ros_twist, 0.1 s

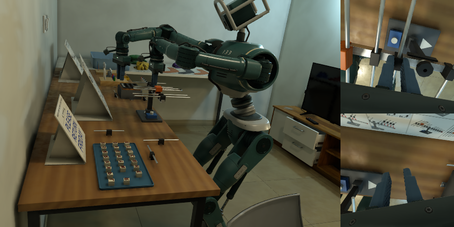R 539 -298 183, 0 -2 -100, 36 -93 1, 23. L 397 -125 184, 0 0 -100, -2 -100 0, 13. Base. Camera 798 1304 509, -32 -90 -30, -95 30 11

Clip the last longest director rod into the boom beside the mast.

right_twist: {linear: {x: 0.000, y: 0.000, z: 0.000}, angular: {x: 0.00, y: 0.00, z: 0.00}}
right_gripper: {position: 0.023}
left_twist: {linear: {x: 0.001, y: 0.000, z: -0.030}, angular: {x: 0.00, y: 0.00, z: 0.00}}
left_gripper: {position: 0.000}
cmd_vel: {linear: {x: 0.000, y: 0.000}, angular: {z: 0.00}}
